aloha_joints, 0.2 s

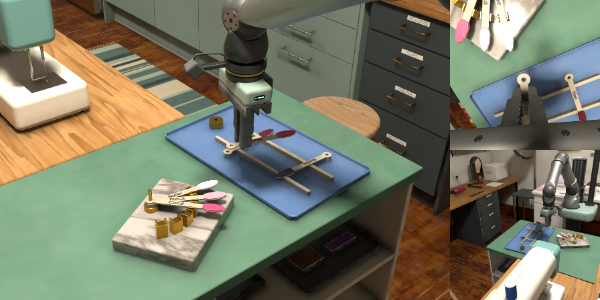R joints 10 37 17 83 -11 62 -66, 628 12 901, 0 0 -100, 96 -27 0, 10. Torso joints 428. Camera -51 598 1451, 66 -53 -54, -62 -78 1
[0.171, 0.644, 0.288, 1.445, -0.192, 1.080, -1.149, 0.09, 0.428]

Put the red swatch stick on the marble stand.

[0.053, 0.644, 0.235, 1.436, -0.157, 1.079, -0.838, 0.00, 0.428]
